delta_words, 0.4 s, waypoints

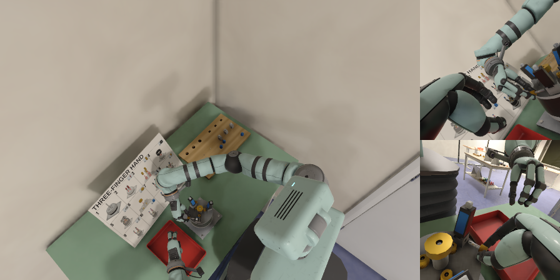R -112 1180 353, 49 87 -9, -17 -1 -99, 1, tips 14 29 105, 13 49 106, 6 38 54. L -147 1129 254, -4 82 58, 36 55 -75, 24, tips 13 -21 104, 18 -58 105, 4 -58 105. Base. Camera 2086, -1 85 53, 100 1 0

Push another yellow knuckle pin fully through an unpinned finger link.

R left 2 down 1 away 1 tipaway 0 close 1t500508498i502490497m500500500 L right 0 close 1t500500500i500500501m500500500 B500500500
